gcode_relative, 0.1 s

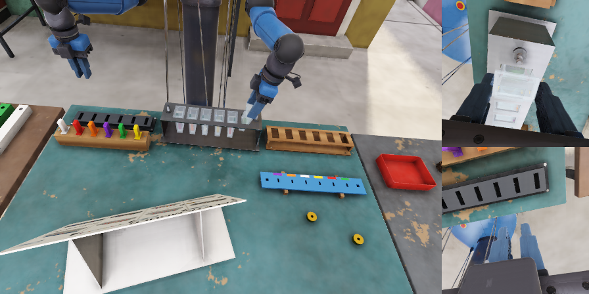R 369 -340 191, 0 0 -100, -3 -100 0, 16. L 429 216 153, -1 -26 -97, 100 -3 0, 55. Base. Camera 1032 87 692, -62 4 -78, -3 100 8

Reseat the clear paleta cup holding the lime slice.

T2 G91 G1 X0.0 Y-1.2 Z-1.0 A1.2 B0.1 C0.0 S51.3
